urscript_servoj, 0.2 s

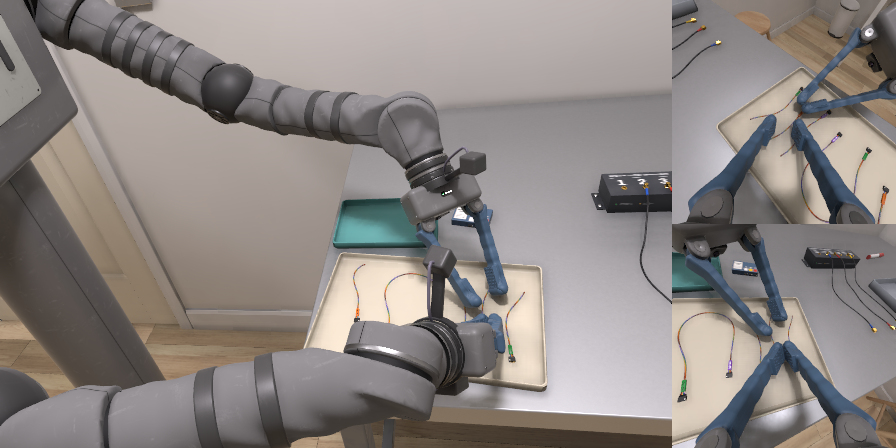R joints 48 29 -45 60 -106 59 -96, 730 -153 25, 43 67 -60, 90 -29 32, 0. L joints 52 -2 -39 47 -142 65 -57, 732 -90 26, 35 -62 -70, -87 -50 0, 25. Camera 663 -581 548, -18 77 -61, 98 10 -15
servoj([0.8314, 0.5012, -0.7865, 1.0530, -1.8440, 1.0311, -1.6699]) # right
rq_move(255) # right
servoj([0.9157, -0.0280, -0.6818, 0.8280, -2.4737, 1.1274, -0.9875]) # left
rq_move(203) # left

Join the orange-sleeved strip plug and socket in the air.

servoj([0.8305, 0.5031, -0.7859, 1.0476, -1.8410, 1.0329, -1.6770]) # right
rq_move(254) # right
servoj([0.9162, -0.0325, -0.6805, 0.8153, -2.4694, 1.1201, -0.9942]) # left
